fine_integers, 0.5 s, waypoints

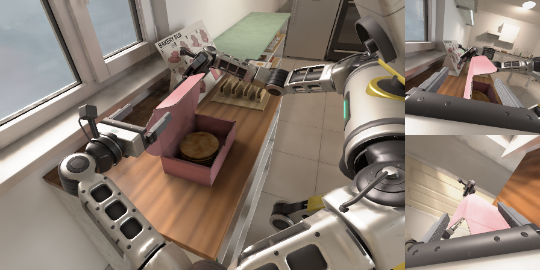R 566 -109 212, -4 100 0, 63 2 -77, 110. L 535 139 230, 3 -100 0, -100 -3 -1, 105. Base. Camera 199 489 525, 37 -69 -63, -90 -43 -5
56619,-10884,21214,-14880,-5640,-5111,10999,53493,13933,22975,12266,-11988,12392,10456,0,0,0

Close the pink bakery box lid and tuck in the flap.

56616,-10986,21196,-14883,-5631,-5120,10999,55156,13354,21764,14622,-6962,7526,10952,-3,-10,-4
